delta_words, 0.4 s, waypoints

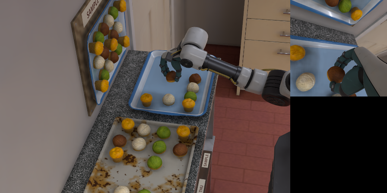R 36 1029 1345, 0 100 0, -64 0 76, 36, tips 15 21 124, 23 72 125, 7 72 125, -10 42 59, -21 41 54. Base. Camera 1112, -4 64 77, 100 6 0

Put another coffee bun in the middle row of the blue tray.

R down 50 near 3 tipaway 0 close 15t500505499i500498500m500498500r500500500l500500500 B500500500
